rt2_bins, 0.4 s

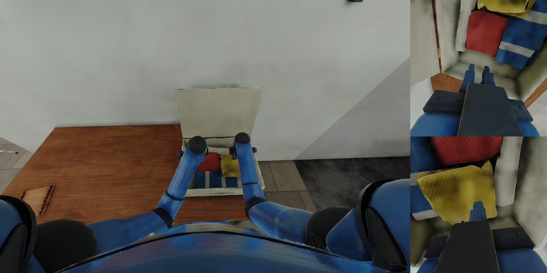R 512 -208 84, 6 0 -100, 100 0 6, 0. L 473 11 199, 30 -1 -95, -95 0 -30, 21. Base. Camera 104 -3 873, 60 -2 -80, -4 -100 0

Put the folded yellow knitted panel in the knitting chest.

0 126 135 114 128 130 128 254 111 168 139 131 120 128 183 128 128 128
